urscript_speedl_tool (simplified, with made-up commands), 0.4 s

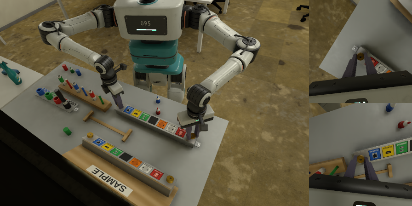R -248 708 591, 0 100 0, 60 0 -80, 26. L 103 708 392, 0 100 0, -96 0 -27, 26. Base. Camera 771, -7 77 64, 100 9 0

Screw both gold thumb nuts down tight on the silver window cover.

right: speedl(in_tool([-0.002, 0.000, 0.000, -0.02, 0.00, 2.19]), a=5)
right: rq_move(255)
left: speedl(in_tool([0.000, 0.000, 0.000, 0.00, -0.02, 2.19]), a=5)
left: rq_move(255)
set_base([0.000, 0.000, 0.000])
